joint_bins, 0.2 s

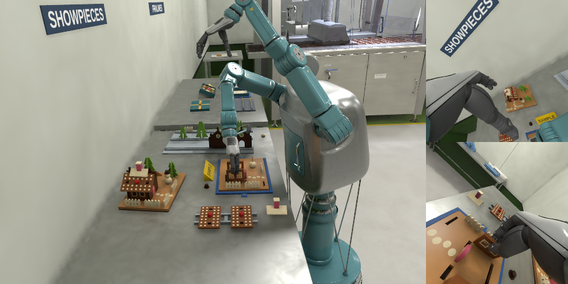R joints 132 5 -124 100 119 -14 2, 458 118 70, 0 13 -99, 24 96 13, 3, tips 15 38 124, 21 56 125, 5 57 124. L joints 160 -20 -49 6 56 -109 26, 496 9 525, 6 0 -100, -100 0 -6, 96, tips 15 12 123, 21 -106 124, 4 -106 125. Torso joints 204. Base. Camera 747 1290 711, -16 -91 -39, -98 20 -6

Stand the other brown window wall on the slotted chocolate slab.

130 120 129 122 130 118 130 0 128 128 128 128 128 128 128 128 128 128 128 128 127 128 128 128 255 128 128 128 128 128 128 128 128 128 128 128 128 128
